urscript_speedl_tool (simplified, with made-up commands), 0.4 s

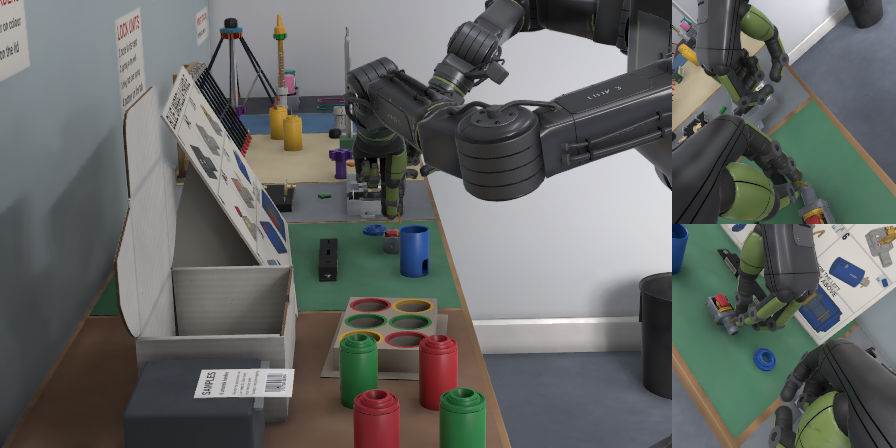R 117 418 1688, 0 100 -1, -91 -1 -42, 0, tips 17 37 106, 19 57 108, 7 44 74, -10 40 66, -21 40 59. L 71 432 1573, 1 100 0, -8 0 -100, 0, tips 15 -41 125, 24 -53 126, 6 -54 125, -10 -43 56, -22 -42 51. Base. Camera 486, -1 28 96, 100 2 0

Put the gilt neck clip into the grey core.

right: speedl(in_tool([0.000, 0.000, 0.000, 0.00, 0.00, 0.00]), a=5)
right: rq_move(254)
right: set_thumb([0.000, 0.000, 0.000])
right: set_index([0.000, 0.000, 0.000])
right: set_middle([0.000, 0.000, 0.000])
right: set_ring([0.000, 0.000, 0.000])
right: set_little([0.000, 0.000, 0.000])
left: speedl(in_tool([0.001, 0.002, 0.008, 0.14, 0.01, -0.02]), a=5)
left: rq_move(255)
left: set_thumb([0.000, 0.000, 0.000])
left: set_index([0.000, 0.000, 0.000])
left: set_middle([0.000, 0.000, 0.000])
left: set_ring([0.000, 0.000, 0.000])
left: set_little([0.000, 0.000, 0.000])
set_base([0.000, 0.000, 0.000])
